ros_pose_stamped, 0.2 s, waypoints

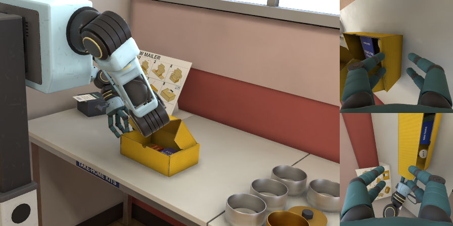R 408 12 1055, 68 -1 -73, -73 1 -68, 48, tips 18 -32 131, 19 32 131, -19 32 131, -19 -33 131. L 467 103 852, 0 -60 -80, 1 80 -60, 46, tips 19 31 131, 19 -31 131, -19 -31 131, -19 31 131. Base. Camera -642 -1048 1520, 72 60 -35, 66 -75 6
right_pose: {position: {x: 0.4075, y: 0.0120, z: 1.0552}, orientation: {x: -0.652, y: 0.663, z: -0.263, w: 0.258}}
right_gripper: {position: 0.0479}
right_thumb: {thumb_x: 0.0183, thumb_y: -0.0319, thumb_z: 0.1311}
right_index: {index_x: 0.0186, index_y: 0.0323, index_z: 0.1313}
right_middle: {middle_x: -0.0186, middle_y: 0.0321, middle_z: 0.1310}
right_ring: {ring_x: -0.0186, ring_y: -0.0326, ring_z: 0.1309}
left_pose: {position: {x: 0.4674, y: 0.1031, z: 0.8521}, orientation: {x: 0.007, y: 0.949, z: -0.315, w: 0.001}}
left_gripper: {position: 0.0461}
left_thumb: {thumb_x: 0.0188, thumb_y: 0.0309, thumb_z: 0.1306}
left_index: {index_x: 0.0186, index_y: -0.0314, index_z: 0.1312}
left_middle: {middle_x: -0.0186, middle_y: -0.0311, middle_z: 0.1312}
left_ring: {ring_x: -0.0186, ring_y: 0.0310, ring_z: 0.1311}
base: {forward: 0.0000, left: 0.0000, turn_left: 0.000}

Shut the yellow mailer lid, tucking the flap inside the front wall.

right_pose: {position: {x: 0.4118, y: 0.0125, z: 1.0575}, orientation: {x: -0.661, y: 0.668, z: -0.244, w: 0.241}}
right_gripper: {position: 0.0484}
right_thumb: {thumb_x: 0.0183, thumb_y: -0.0328, thumb_z: 0.1307}
right_index: {index_x: 0.0186, index_y: 0.0328, index_z: 0.1309}
right_middle: {middle_x: -0.0186, middle_y: 0.0326, middle_z: 0.1305}
right_ring: {ring_x: -0.0186, ring_y: -0.0327, ring_z: 0.1310}
left_pose: {position: {x: 0.4664, y: 0.1037, z: 0.8436}, orientation: {x: 0.007, y: 0.953, z: -0.302, w: -0.002}}
left_gripper: {position: 0.0313}
left_index: {index_x: 0.0186, index_y: -0.0205, index_z: 0.1301}
left_middle: {middle_x: -0.0186, middle_y: -0.0220, middle_z: 0.1304}
left_ring: {ring_x: -0.0186, ring_y: 0.0310, ring_z: 0.1312}
base: {forward: 0.0000, left: -0.0001, turn_left: 0.000}
